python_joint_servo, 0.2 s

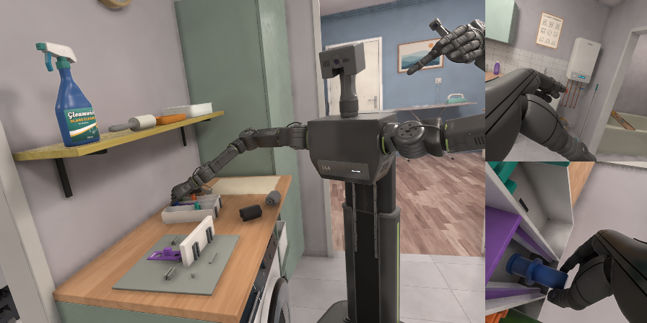R joints 101 96 -124 91 16 -30 19, 447 -685 74, 13 -81 -57, 98 18 -3, 15, tips 13 18 105, 13 55 106, 6 37 57, -8 35 50, -18 34 45. L joints 45 98 11 125 80 -63 99, 412 328 543, 74 -54 -40, -67 -66 -34, 81, tips 13 10 103, 18 -89 104, 3 -89 105, -11 -90 102, -24 -88 86. Torso joints 760. Base. Camera 1039 483 521, -65 -72 -23, -72 69 -12
right.servo_j([1.759, 1.681, -2.157, 1.593, 0.272, -0.530, 0.329])
right.gripper.move(0.015)
right.move_thumb(0.013, 0.018, 0.105)
right.move_index(0.013, 0.055, 0.106)
right.move_middle(0.006, 0.037, 0.057)
right.move_ring(-0.008, 0.035, 0.050)
right.move_little(-0.018, 0.034, 0.045)
left.servo_j([0.784, 1.706, 0.189, 2.179, 1.397, -1.093, 1.721])
left.gripper.move(0.081)
left.move_thumb(0.013, 0.010, 0.103)
left.move_index(0.018, -0.089, 0.104)
left.move_middle(0.003, -0.089, 0.105)
left.move_ring(-0.011, -0.090, 0.102)
left.move_little(-0.024, -0.088, 0.086)
torso.move(0.760)
base.move(0.000, 0.000, 0.000)

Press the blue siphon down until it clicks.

right.servo_j([1.757, 1.704, -2.098, 1.615, 0.358, -0.554, 0.212])
right.gripper.move(0.019)
right.move_thumb(0.013, 0.018, 0.104)
right.move_index(0.013, 0.061, 0.105)
right.move_middle(0.006, 0.037, 0.059)
right.move_ring(-0.008, 0.035, 0.052)
right.move_little(-0.018, 0.034, 0.047)
left.servo_j([0.785, 1.706, 0.189, 2.179, 1.397, -1.094, 1.721])
